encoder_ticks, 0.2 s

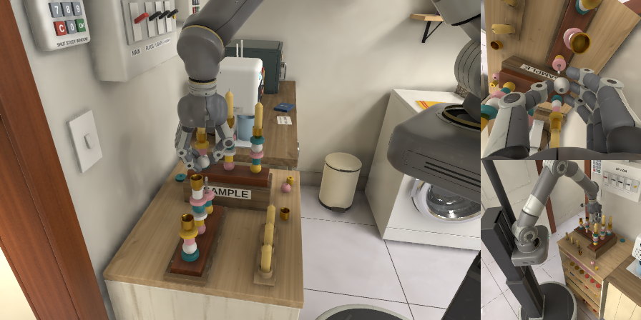R joints -35 37 7 101 -28 47 -20, 508 355 204, 10 -4 -99, 49 87 2, 26, tips 0 -24 175, 30 18 176, 0 25 179, -30 18 177. Torso joints 892. Base. Camera -44 728 564, 65 -59 -48, -66 -75 2
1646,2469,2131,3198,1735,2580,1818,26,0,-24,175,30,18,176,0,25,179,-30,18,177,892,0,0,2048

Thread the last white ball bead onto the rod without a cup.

1622,2464,2108,3202,1735,2593,1880,12,0,-19,174,30,18,176,0,16,176,-30,18,177,892,0,0,2048
